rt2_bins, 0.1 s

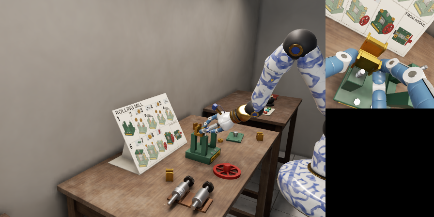R 576 -19 960, 84 0 -54, 0 -100 0, 17, tips 0 -39 146, 5 2 147, -5 1 147. Base. Camera 100 1064 1402, 53 -80 -28, -83 -56 1

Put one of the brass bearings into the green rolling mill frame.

0 128 128 128 128 128 128 196 128 128 128 128 128 128 128 128 128 128 128 128
